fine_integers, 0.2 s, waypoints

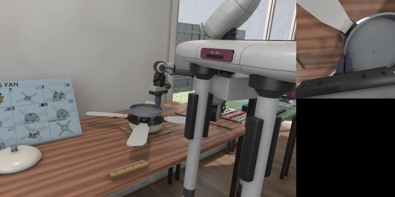R 566 95 132, 0 1 -100, -38 93 1, 3. Base. Camera -510 637 490, 88 -39 -25, -40 -92 4
56557,9485,13192,6023,-30820,-205,280,0,0,0

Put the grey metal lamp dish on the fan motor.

56553,9482,12693,6006,-30823,-286,9,-3,-1,-1
